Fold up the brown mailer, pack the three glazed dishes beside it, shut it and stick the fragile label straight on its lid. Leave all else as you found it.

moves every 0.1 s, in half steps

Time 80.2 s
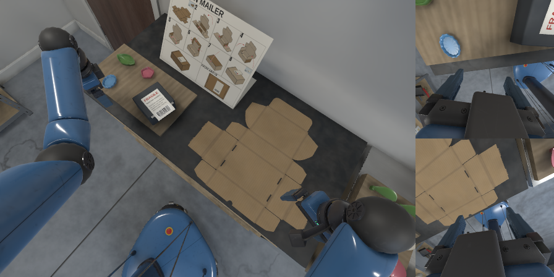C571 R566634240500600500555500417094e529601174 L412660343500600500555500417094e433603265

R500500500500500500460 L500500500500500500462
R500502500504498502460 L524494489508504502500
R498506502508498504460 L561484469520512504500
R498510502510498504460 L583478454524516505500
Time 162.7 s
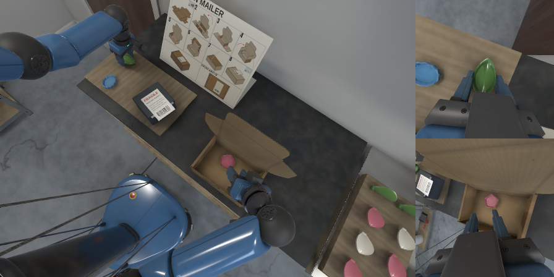C571 R530651271485581557593531481034e467617204 L418681401477597513549500587051e402593325

L500500500500500500490
L500500500500500500490
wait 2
L500494500
L500484500
L500468500
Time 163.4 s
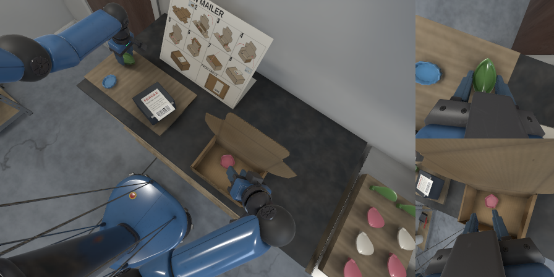C571 R530651271485581557593531481034e467617204 L418679401478597513549500587051e402594324

L500450500
L498438498
L498434498
L500434500
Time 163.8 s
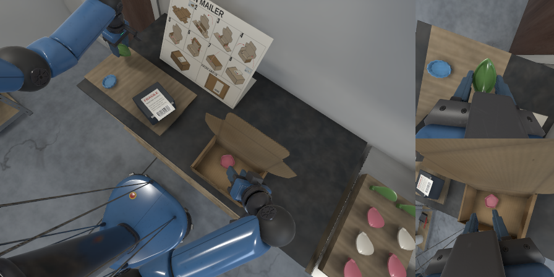C571 R529651271485581557593531481034e467617204 L418664401478597513549500587051e400598320

L500432502
L500448500
L500476500
hold
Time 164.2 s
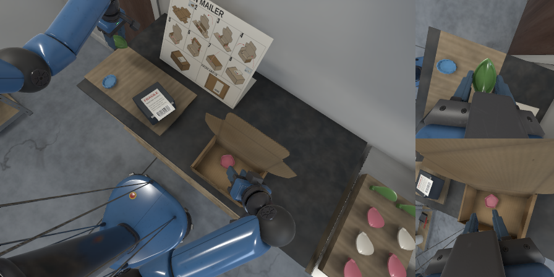C571 R530651271485581557593531481034e467617204 L418656401477597513549500587051e400598320

hold
B500499500
B500494500
B501484500
L502496496 B501474500
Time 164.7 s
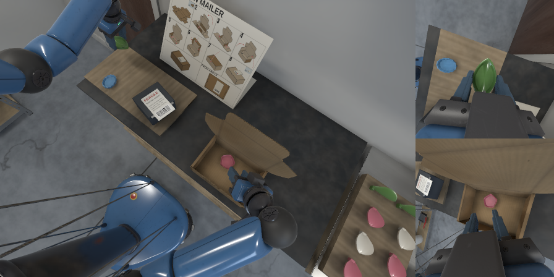C571 R531651269486581557593530481034e469617202 L419656399478597512549500587051e403598318

B501464500
B501456500
B502449500
B502446500
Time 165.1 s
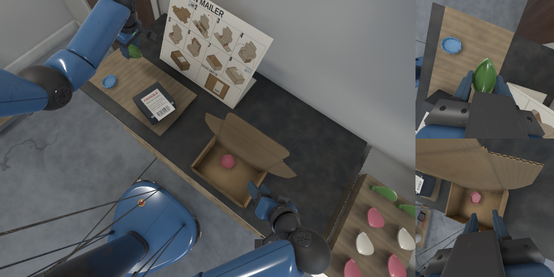C571 R547651257485581557593531481034e484617190 L435656387478597513549500587051e418598306

B502445500
B502446500
B502448501
B501453501
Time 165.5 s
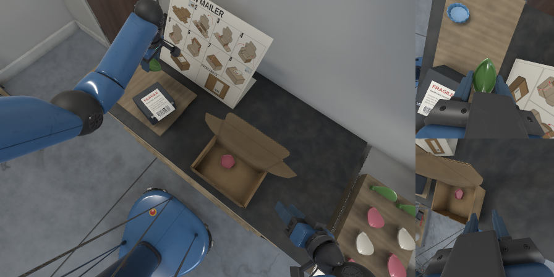C571 R567651243485581557593531481034e504617176 L455656373477597513549500587051e437599292

B501460500
B501469499
B501479500
B500491500
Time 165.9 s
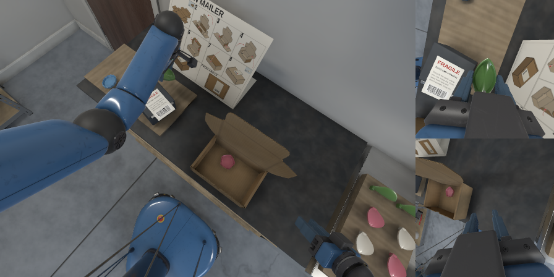C571 R579651234485580557593531481034e516617167 L467655364477596513549500587051e449599283

hold
hold
hold
hold
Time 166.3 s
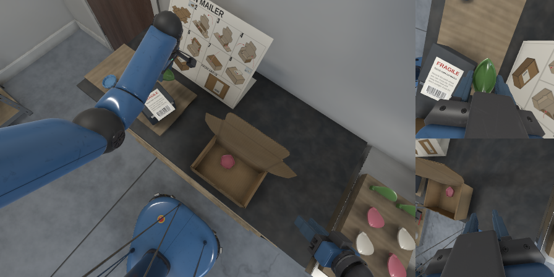C571 R578651235485581557593530481034e516617167 L466656365478597512549500587051e449599283

hold
hold
hold
hold
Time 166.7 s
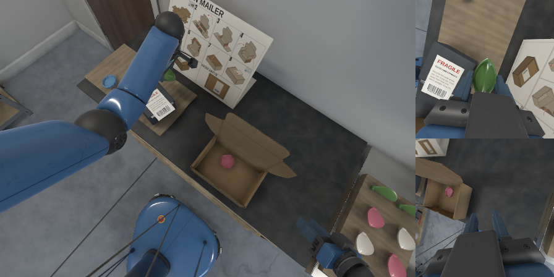C571 R579651234485581557593531481034e516617167 L467655364477597513549500587051e449598283

hold
L505506460500516500500
L514510416500532500500
L519508396500538500500
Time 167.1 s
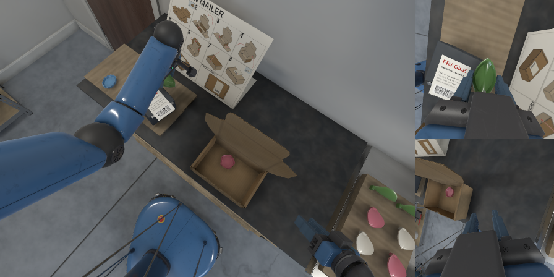C571 R578651235485581557593531481034e516617167 L468657356479597515559500581051e447605274

L521500392500540500500
L519500392500540500500
L519502396498540500500
L520504398498542500500
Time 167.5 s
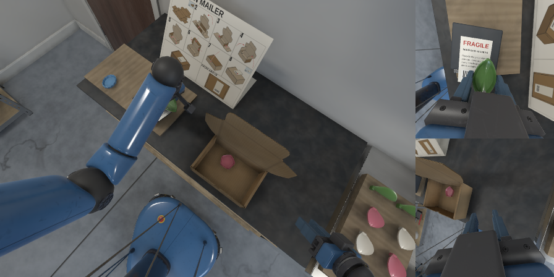C571 R579651234485581557593531481034e516617167 L472657335484596521579499562051e440614253

L524502399498542500500
L538500401498542500500
L554500407498542500500
L570500418500542500500
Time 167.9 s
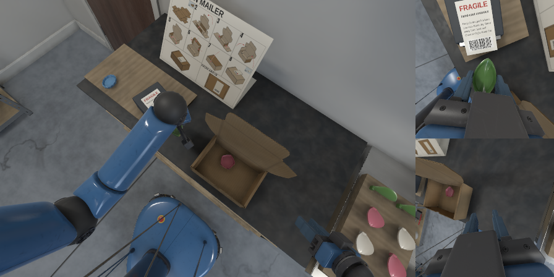C571 R578651234485581557593531481034e516617167 L481657311492597525595500530051e433616238

L580500426500542500500
L586502432498542500500
L590502436498542500500
L592500436498542500500
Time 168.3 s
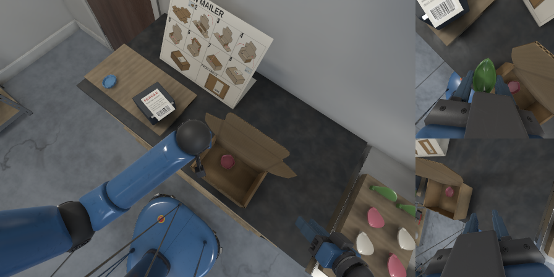C571 R579651234485581557593531481034e516617167 L499657295500597526600501498051e434616237

L592500434498542498500
L592498434498540498500
L590498434498540498500
L590500434500542500500
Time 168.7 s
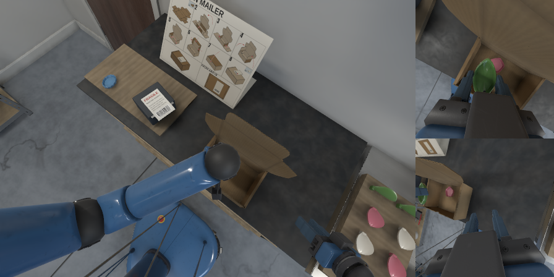C571 R579651234485581557593531481034e516617167 L519657281508597524595500468051e441616238

L590504436500542500500
L581520442498536498500
L565540452498530498500
L539564471498518498500
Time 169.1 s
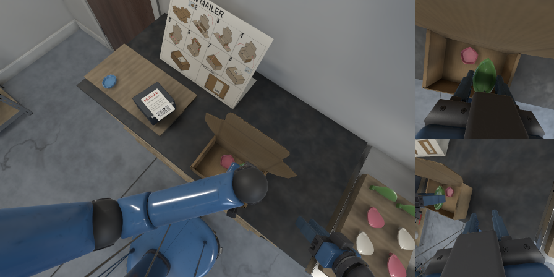C571 R579651234485581557593531481034e516617167 L537662268514597521582501443051e451614238

L512582488
L502576498500502500500
L500562500
L500546500
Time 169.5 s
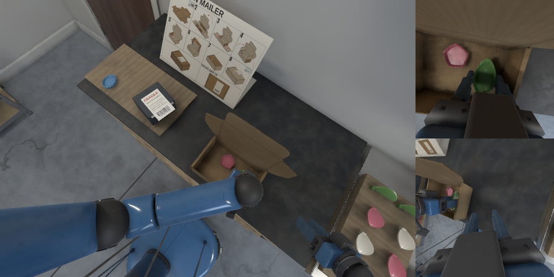C571 R579651234485581557593531481034e516617167 L538677267514597520580501441051e452613238

L498532500
L498516500
L500504500
hold
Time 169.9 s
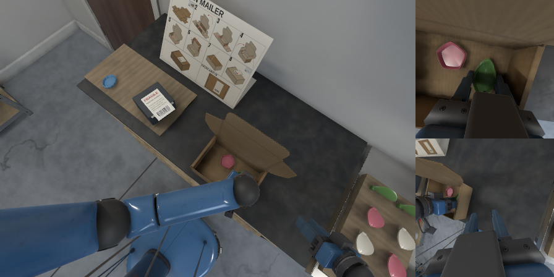C571 R579651234485581557593531481034e516617167 L538683267515597521580500441051e453613238

hold
L500502500500500500515
hold
hold
hold
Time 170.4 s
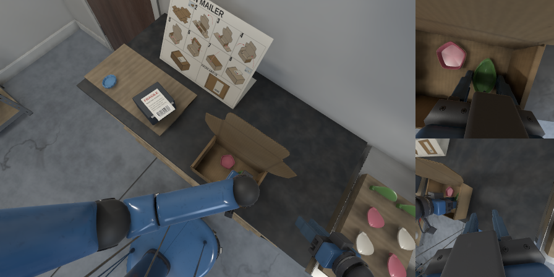C571 R579651234485581557593531481034e516617167 L538683267515597520580500441064e453613238

L500498500
hold
hold
hold
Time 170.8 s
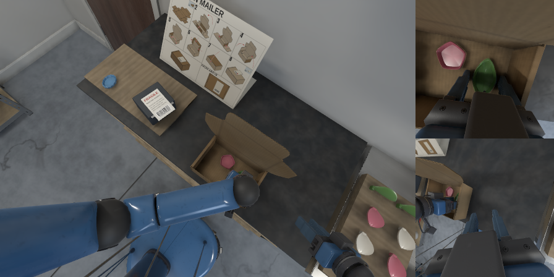C571 R579651234485581557593531481034e516617167 L538683267515597520580500441066e453613238

L500488500
L500466500
L500438500
L500414500
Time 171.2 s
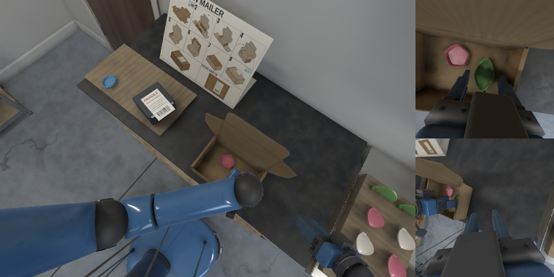C571 R579651234485581557593531481034e516617167 L538673267515597520580500440066e452613238

L488410510
L465426525
L443450543
L429472556
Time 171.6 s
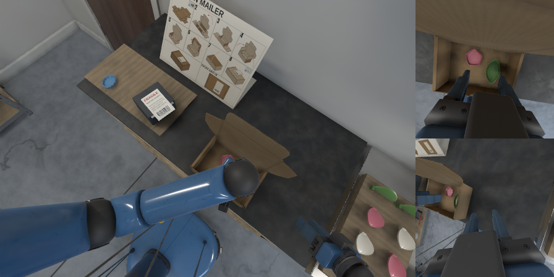C571 R579651234485581557593531481034e516617167 L531659272515597520580500440066e447615238

L418488564
L416496566
L418500564
L418502564
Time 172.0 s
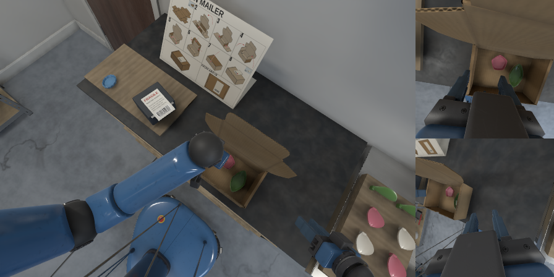C571 R578651234485581557593531481034e516617167 L511657288515597520580500440066e436616237

L416502564
L416500564
L418500564
L418500564
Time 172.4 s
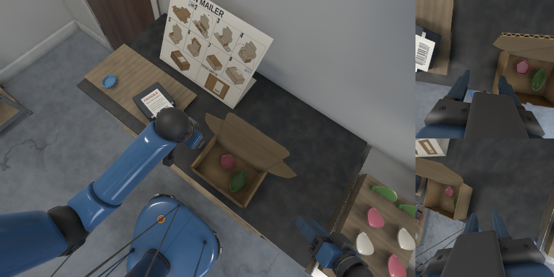C571 R579651234485581557593531481034e516617167 L493657302515597520580500440066e430617234

L416500564
L416500566
L418500566
L418502564
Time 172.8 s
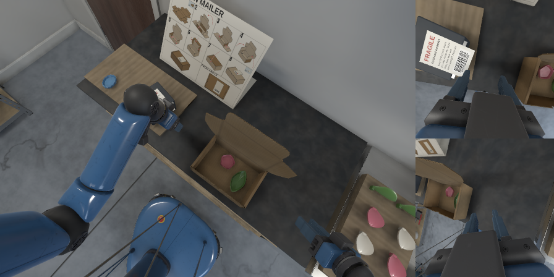C571 R579651234485581557593531481034e516617167 L474657317515597520580500440066e429617235

L418502566
L416500566
L416500566
L416500566
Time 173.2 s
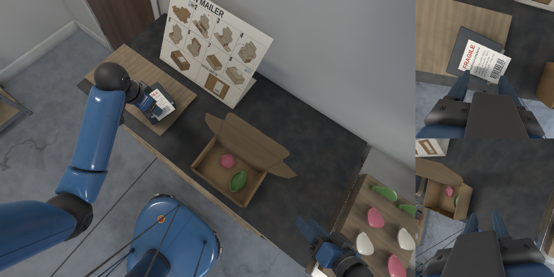C571 R579651234485581557593531481034e516617167 L456657331515597520580500440066e430616241

L418500564
L418500564
L418498566
L416498566
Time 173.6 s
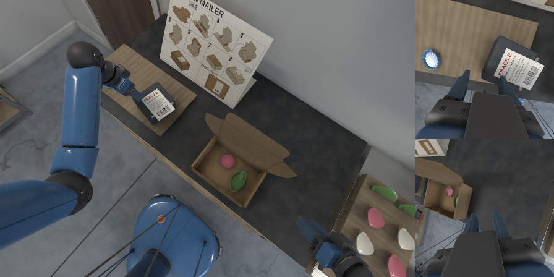C571 R579651234485581557593531481034e516617167 L437657345515597520580500440066e428615253

L416500564
L418500564
L418500564
L418502564
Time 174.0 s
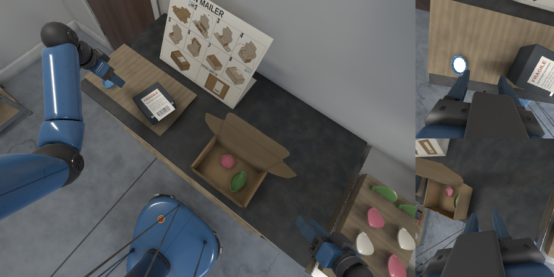C571 R579651234485581557593531481034e516617167 L419658360515597520580500440066e423610267

L420506562
L423514560
L441532545
L469558523
